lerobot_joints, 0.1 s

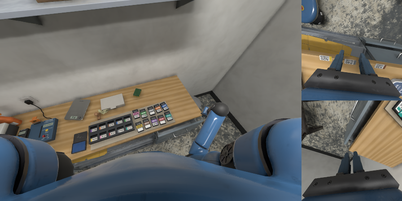R joints 34 -4 127 0 -105 0, 381 -421 183, 25 -16 -95, 56 83 0, 13. L joints 88 30 50 0 -81 -73, 97 737 15, 0 0 -100, -26 97 0, 47. Torso joints 757. Base. Camera 99 -4 869, 54 -3 -84, -6 -100 0
{"right_j1.pos": 34.4, "right_j2.pos": -4.2, "right_j3.pos": 126.7, "right_j4.pos": 0.2, "right_j5.pos": -105.3, "right_j6.pos": -0.3, "right_grip.pos": 14, "left_j1.pos": 88.1, "left_j2.pos": 30.4, "left_j3.pos": 50.1, "left_j4.pos": -0.2, "left_j5.pos": -80.7, "left_j6.pos": -72.9, "left_grip.pos": 50, "t1.pos": 757.0, "forward.pos": 0.0, "left.pos": 0.0, "turn_left.pos": 0.0}

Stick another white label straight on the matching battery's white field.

{"right_j1.pos": 34.4, "right_j2.pos": -4.2, "right_j3.pos": 126.7, "right_j4.pos": 0.2, "right_j5.pos": -105.3, "right_j6.pos": -0.3, "right_grip.pos": 14, "left_j1.pos": 87.5, "left_j2.pos": 30.8, "left_j3.pos": 48.9, "left_j4.pos": -0.3, "left_j5.pos": -79.8, "left_j6.pos": -72.4, "left_grip.pos": 50, "t1.pos": 757.0, "forward.pos": 0.1, "left.pos": 0.0, "turn_left.pos": 0.0}
